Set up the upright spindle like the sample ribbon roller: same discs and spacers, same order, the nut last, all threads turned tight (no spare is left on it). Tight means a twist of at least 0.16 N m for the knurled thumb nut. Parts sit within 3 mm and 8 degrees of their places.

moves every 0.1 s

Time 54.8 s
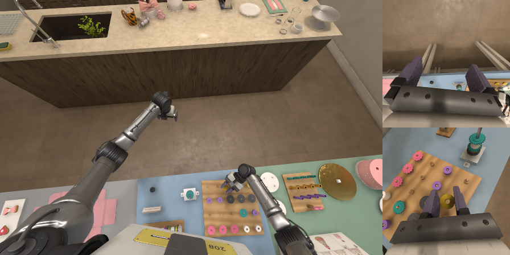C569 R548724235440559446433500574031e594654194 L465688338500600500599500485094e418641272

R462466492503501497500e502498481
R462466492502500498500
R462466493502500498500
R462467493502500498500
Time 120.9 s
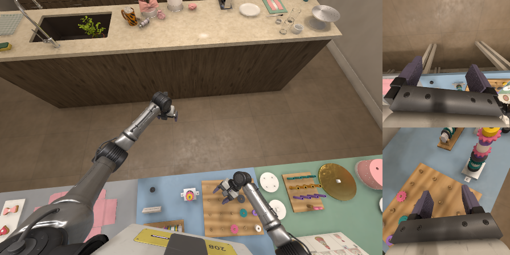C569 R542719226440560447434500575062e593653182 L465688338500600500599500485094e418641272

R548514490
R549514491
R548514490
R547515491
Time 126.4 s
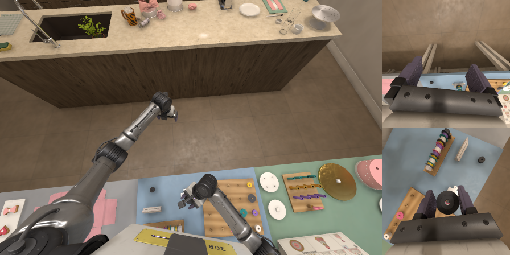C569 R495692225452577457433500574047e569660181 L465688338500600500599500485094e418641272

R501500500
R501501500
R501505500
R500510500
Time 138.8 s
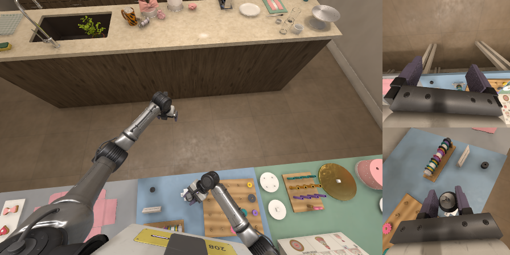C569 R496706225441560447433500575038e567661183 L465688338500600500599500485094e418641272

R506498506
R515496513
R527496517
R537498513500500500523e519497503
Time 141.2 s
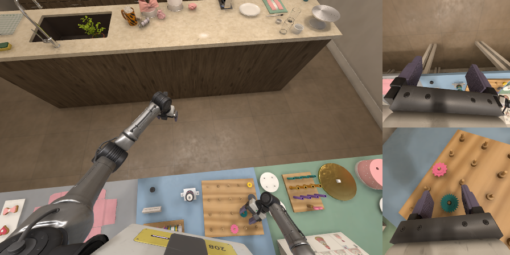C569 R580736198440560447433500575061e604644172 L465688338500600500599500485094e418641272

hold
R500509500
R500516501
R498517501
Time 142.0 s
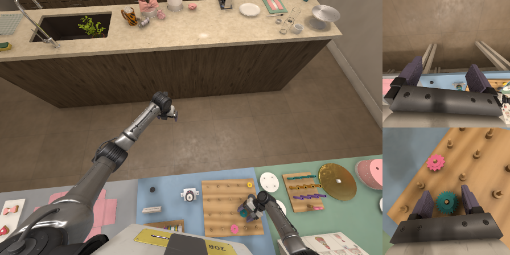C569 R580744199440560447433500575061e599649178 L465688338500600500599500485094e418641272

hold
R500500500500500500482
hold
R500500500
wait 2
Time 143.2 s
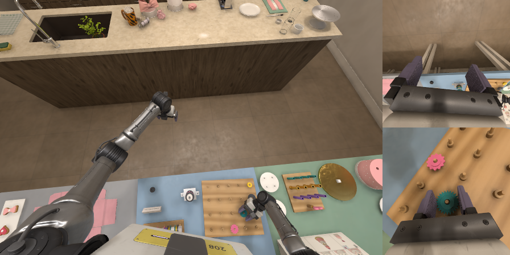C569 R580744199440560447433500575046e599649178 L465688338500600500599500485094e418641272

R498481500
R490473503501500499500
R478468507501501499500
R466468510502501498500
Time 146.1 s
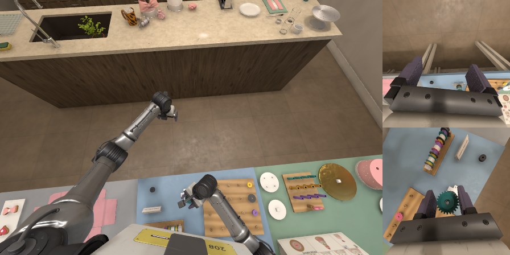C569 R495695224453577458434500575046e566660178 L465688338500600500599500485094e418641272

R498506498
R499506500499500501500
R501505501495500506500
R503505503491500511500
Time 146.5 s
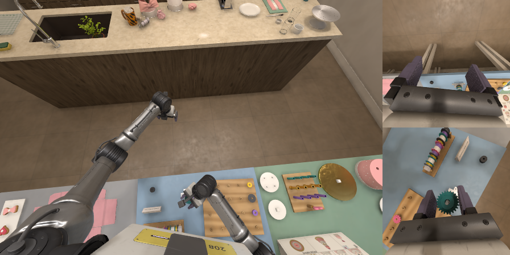C569 R495698224450574455434500575046e565660178 L465688338500600500599500485094e418641272

R504508503490500511500
R503510503491500509500
R501510501495500506500
R501508500499500502510
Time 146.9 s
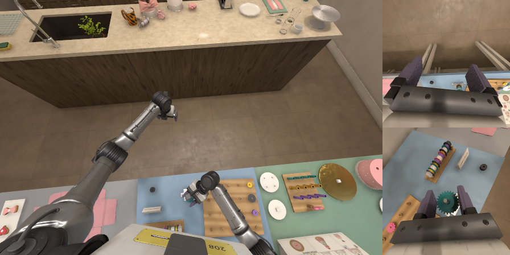C569 R496702225440560447434500575046e565660181 L465688339500600500599500485094e418641272

R501505500500500500508
hold
hold
hold
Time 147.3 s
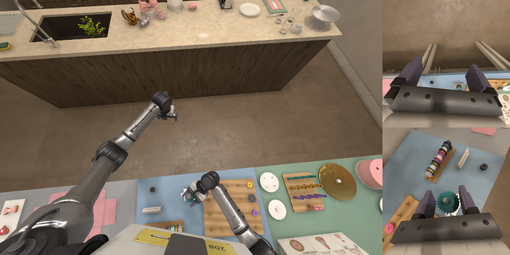C569 R496703225440560447434500575055e565661181 L465688338500600500599500485094e418641272

hold
hold
hold
R506498506
R514496512
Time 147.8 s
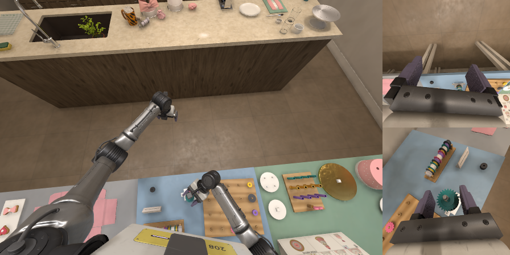C569 R498702227440560447434500575054e566661181 L465688338500600500599500485094e418641272

R524495517
R533496515500500500491
R541502504
R545510491
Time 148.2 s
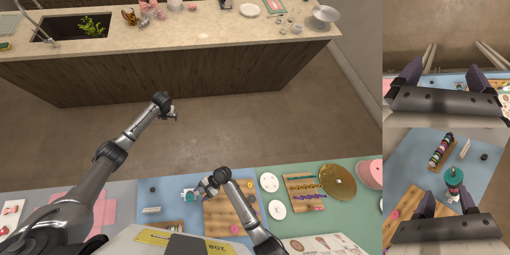C569 R513702230440560447434500575047e574659183 L465688339500600500599500485094e418641272

R547514483
R547515483e526487482
R547515484
R546515483
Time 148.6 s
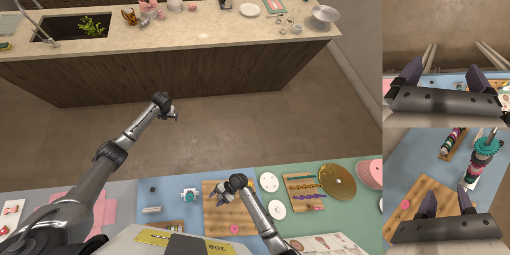C569 R534709223440560447434500575045e587654176 L465688338500600500599500485094e418641272

R547514483
R547514482
R546515483
R546515483
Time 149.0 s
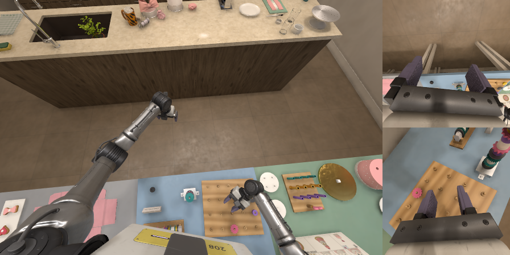C569 R554715215440560447434500575045e597648171 L465688338500600500599500485094e418641272

R547514483
R547514482
R547514483
R546515484
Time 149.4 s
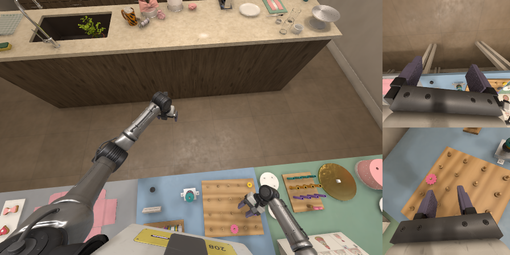C569 R575722208440560447434500575045e605642169 L465688338500600500599500485094e418641272

R546515483
R546515483
R542516485
R535519488
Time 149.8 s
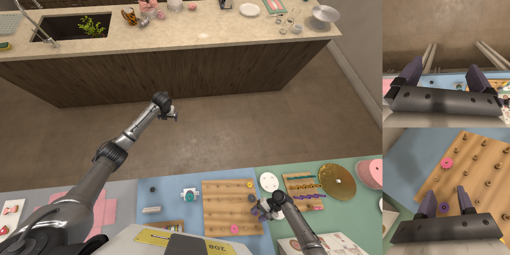C569 R594729201440560447434500575045e610640172 L465688338500600500599500485094e418641272

R520520493
R507518497
R500511499
R499504500
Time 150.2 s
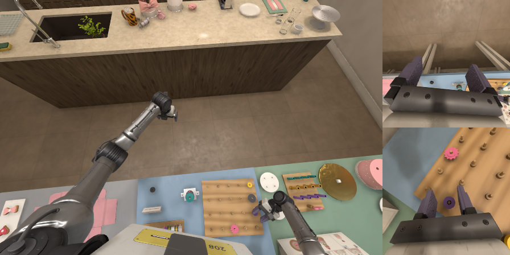C569 R598735199440560447434500575045e608643176 L465688338500600500599500485094e418641272

hold
hold
hold
R500508500
R500515501
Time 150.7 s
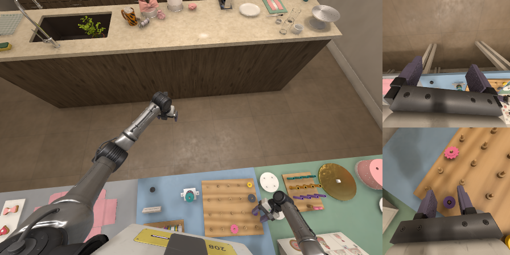C569 R598736199440560447434500575045e607644178 L465688338500600500599500485094e418641272

R499517502
R499515500
R500511499
R500507500
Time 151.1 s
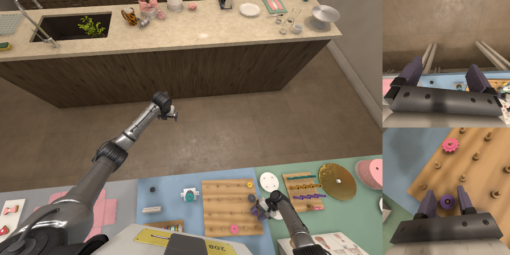C569 R598742199440560447434500575045e604647183 L465688338500600500599500485094e418641272

hold
hold
R500500500500500500482
hold
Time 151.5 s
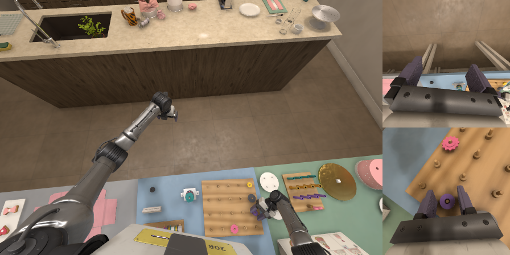C569 R598743199440560447434500575045e603648184 L465688338500600500599500485094e418641272

hold
hold
hold
hold
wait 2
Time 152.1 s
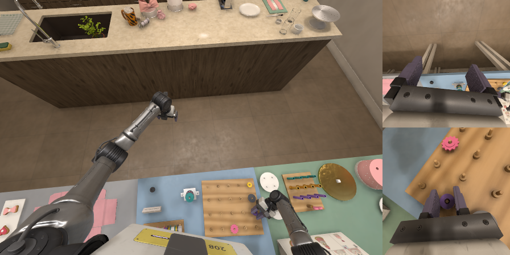C569 R598743199440560447434500575031e603648184 L465688338500600500599500485094e418641272

R501491500
R498480501
R488473502501500499500
R474470506
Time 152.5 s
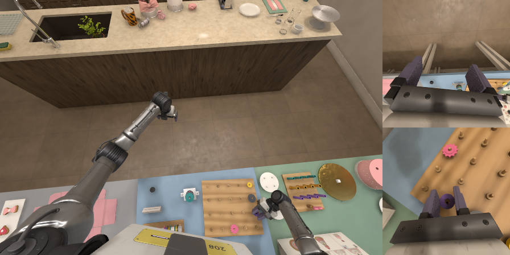C569 R596736200441561447433500575031e607644177 L465688338500600500599500485094e418641272

R462471509501500499500
R456473511502501498500
R453474511
R452475511501500499500
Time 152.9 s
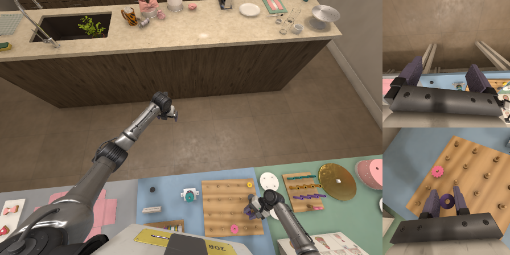C569 R578724204443564449434500575031e607640167 L465688338500600500599500485094e418641272

R452475512502500499500
R452475512502500498500
R453475511502500498500
R452475512e482511497
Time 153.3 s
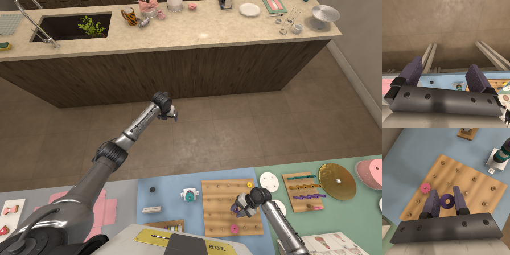C569 R557713210445567451433500575031e602642164 L465688338500600500599500485094e418641272

R453475512501501499500
R453475511502501498500
R454475511502500498500
R453475512502500498500
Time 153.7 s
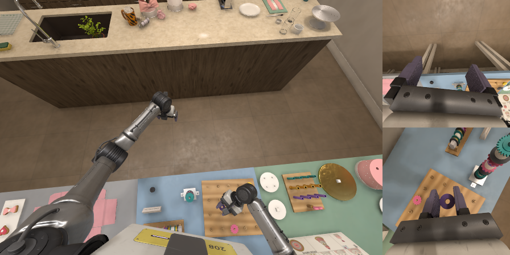C569 R539703214446570453434500575031e593647165 L465688338500600500599500485094e418641272

R453475512
R453475511501500499500
R453477512502500498500
R453480512e471515521
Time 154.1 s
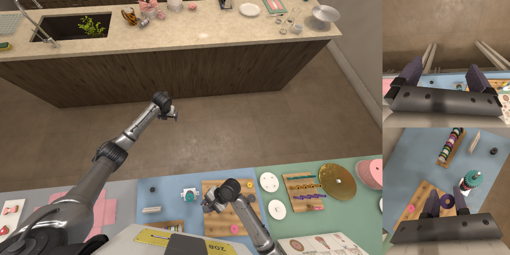C569 R515691220449573455434500575031e580655170 L465688338500600500599500485094e418641272

R454488511501500499500e476513525
R458497511
R469505508
R481509504
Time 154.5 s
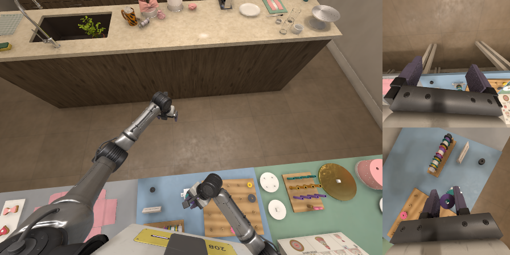C569 R497689224450574455434500575031e569660179 L465688338500600500599500485094e418641272

R493507502
hold
hold
hold
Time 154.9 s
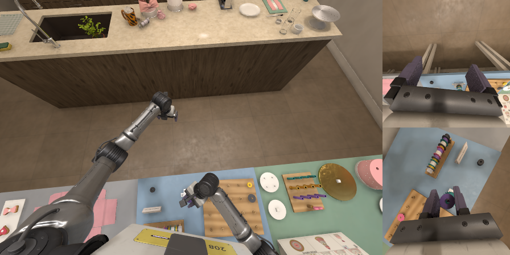C569 R496691225450574455434500575031e568660180 L465688338500600500599500485094e418641272

R500505499
R499511499
R498510498500499500500
R497507497
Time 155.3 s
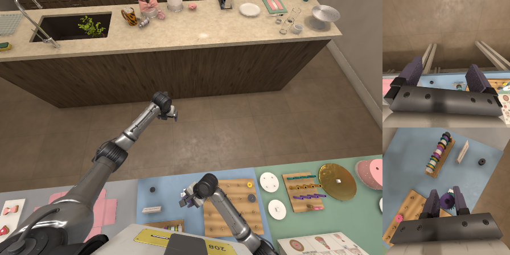C569 R495694224450574455433500574031e567660180 L465688338500600500599500485094e418641272

R498506498
R499506499499500501500
R501505502496501505500
R503505503493501508500
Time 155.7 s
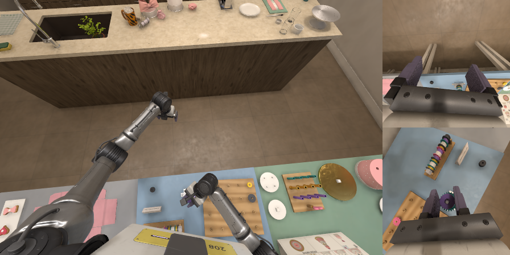C569 R495696224447571453434500575031e567660180 L465688338500600500599500485094e418641272

R504506503492500509500
R503507503494500508500
R501507502497500504500
R501505500499500501510
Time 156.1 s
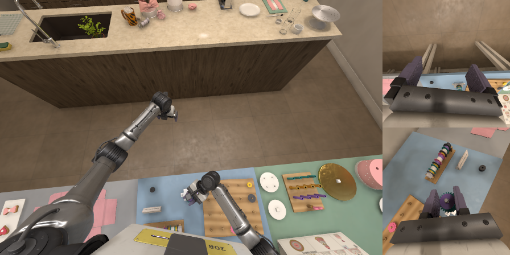C569 R496700225440561447434500575031e567660181 L465688338500600500599500485094e418641272

R500503500499500500507
R500501500
hold
hold
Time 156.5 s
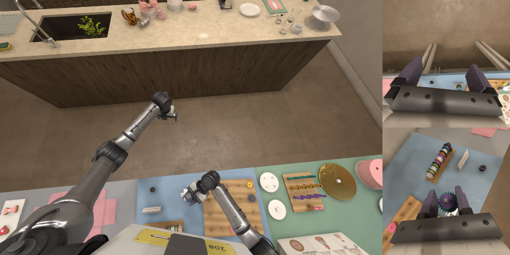C569 R496700225440560447434500575038e567660182 L465688338500600500599500485094e418641272

hold
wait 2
R507498506
R516496512
R527495518
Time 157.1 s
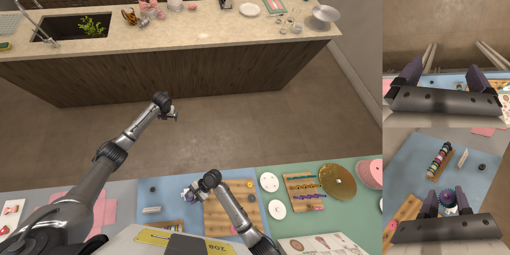C569 R498699227440560447434500575038e569660183 L465688338500600500599500485094e418641272

R536498518500500500524
R544506509
R550515498
R552518492
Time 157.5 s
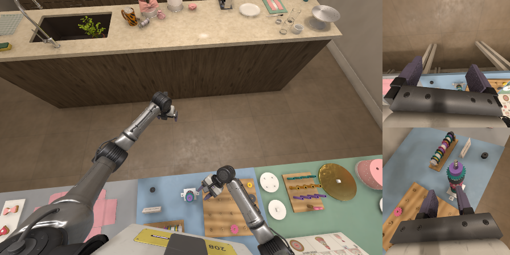C569 R518701231440560447434500575045e580658184 L465688338500600500599500485094e418641272

R551518492
R551519492
R551519492
R551518492
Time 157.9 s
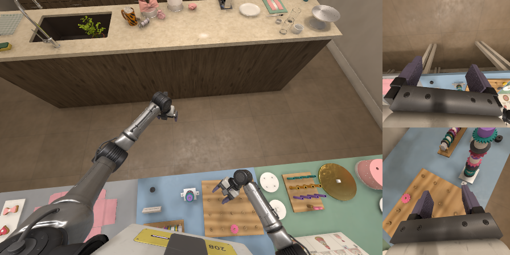C569 R540710228440560447434500575062e593652180 L465688338500600500599500485094e418641272

R551518492
R550519492
R551519492
R551518493
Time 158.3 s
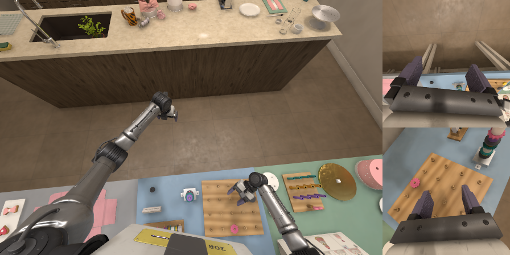C569 R560717225440560447434500575062e602648180 L465688338500600500599500485094e418641272

R551518493
R551518492
R550518492
R547520493
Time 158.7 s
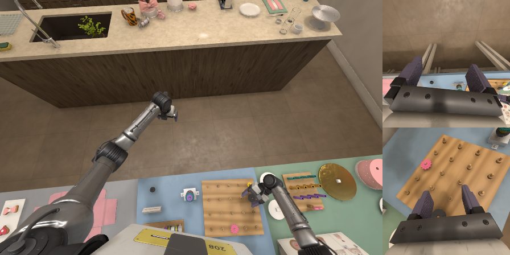C569 R585726221440560447434500575062e608645184 L465688338500600500599500485094e418641272

R539522494
R523522496
R508520499
R500513500
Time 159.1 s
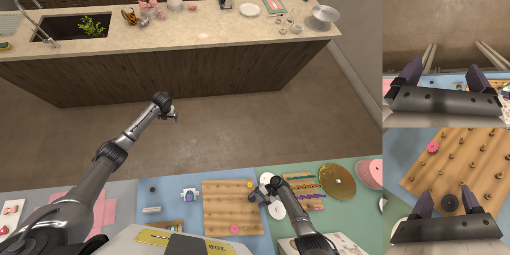C569 R597735219440560447434500575062e606647192 L465688338500600500599500485094e418641272

hold
hold
hold
hold
hold
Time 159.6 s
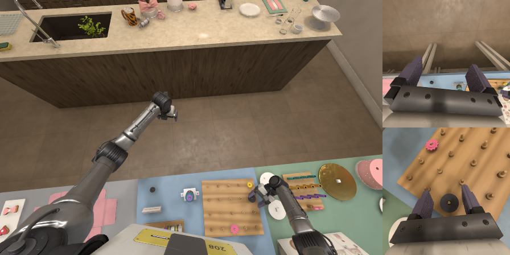C569 R597736219440560447434500575062e606647193 L465688338500600500599500485094e418641272

R500508500
R500516500501499500500
R499518501
R500515501
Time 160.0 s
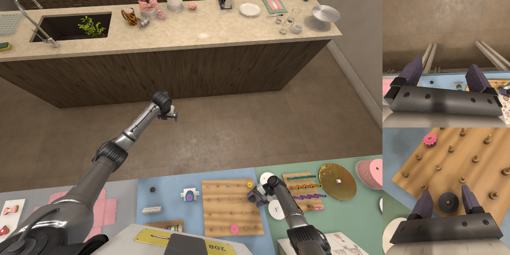C569 R597740219440560447433499574062e603649198 L465688338500600500599500485094e418641272

R500511500
R500507500
hold
hold
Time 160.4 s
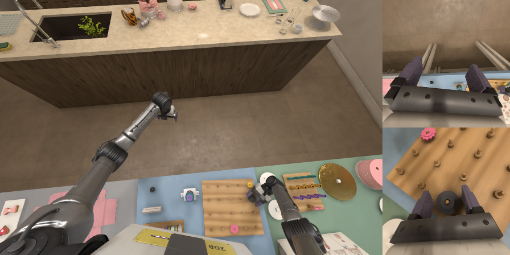C569 R597745219441560447433499574062e600650202 L465688338500600500599500485094e418641272

R500500501500500500482
hold
hold
hold
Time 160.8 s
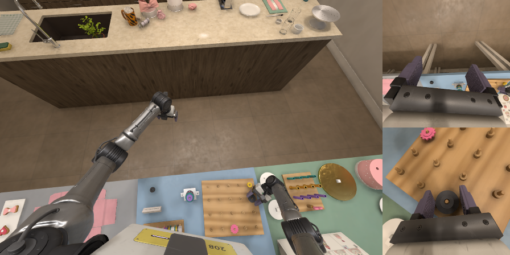C569 R597745219441560447433499574050e600650203 L465688338500600500599500485094e418641272

hold
hold
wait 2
R500491500
R498481500
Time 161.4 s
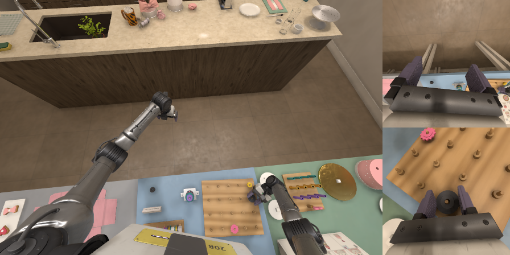C569 R596744219440560447433499574047e601650200 L465688338500600500599500485094e418641272

R489474500500500499500
R476470501501501499500
R463471501502501499500
R456473501502500498500
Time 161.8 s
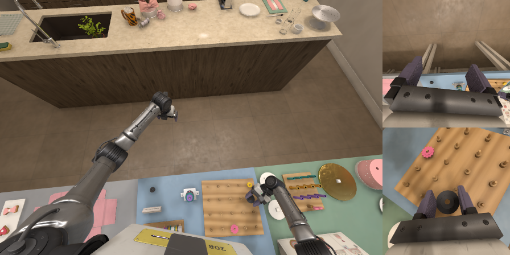C569 R590732220442562448433500575047e606646185 L465688338500600500599500485094e418641272

R453474503502500498500
R453475503502500498500
R453475502502501498500
R452475502502501498500
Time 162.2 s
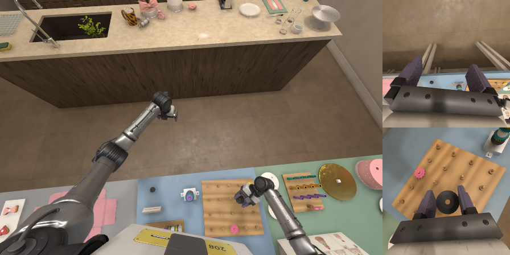C569 R567720221445567450433500575047e604645176 L465688338500600500599500485094e418641272

R453475503502500498500
R453475503502500498500
R454475502502500498500
R453475502502500498500
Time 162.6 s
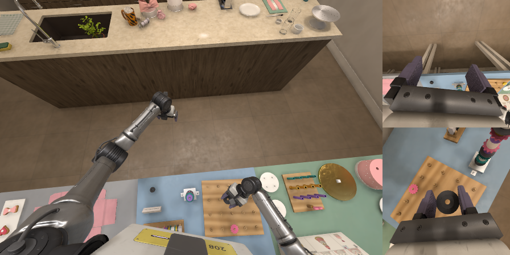C569 R546709222447571453433500575047e599648173 L465688338500600500599500485094e418641272

R453475503503500498500
R453475503503500498500
R454475502502500497500e472514502
R454475502502500497500
